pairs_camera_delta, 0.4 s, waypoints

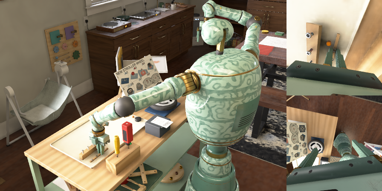R 423 -365 1919, 3 88 47, 98 8 -20, 110. L -234 310 1609, 2 89 46, 81 26 -53, 11. Base. Camera 1050, -3 -88 -47

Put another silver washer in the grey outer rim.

R: position x=+0 y=+0 z=+0 | L: position x=-1 y=-57 z=-26 rotation rx=+0.1 ry=+0.0 rz=+0.1 grip=-2 | base forward=+0 left=+0 turn_left=+0.0
